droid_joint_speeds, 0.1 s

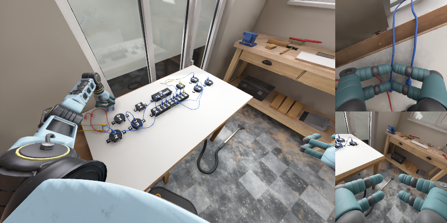R joints -10 19 32 135 39 -64 64, 491 -395 233, 93 0 -36, 11 -96 27, 25, tips 19 -21 109, 19 21 109, -19 21 109, -19 -21 109. L joints 37 55 -18 46 54 -87 102, 450 611 21, 0 0 -100, 62 -78 0, 0, tips 19 9 106, 19 -7 104, -19 -7 105, -19 7 105. Torso joints 695. Base. Head 22 50. Camera 121 27 591, 60 25 -76, 38 -92 0

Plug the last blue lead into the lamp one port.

[0.00, 0.00, 0.00, 0.00, 0.00, 0.00, 0.00, 0.77, 0.000, 0.000, 0.000, 0.000, 0.000, 0.000, 0.000, 0.000, 0.000, 0.000, 0.000, 0.000, 0.03, -0.06, -0.02, -0.11, -0.03, 0.07, -0.04, 0.99, 0.000, 0.045, 0.051, 0.000, -0.080, 0.067, 0.000, -0.081, 0.069, 0.000, 0.080, 0.070, 0.000, 0.000, 0.000, 0.00, 0.00, 0.00]
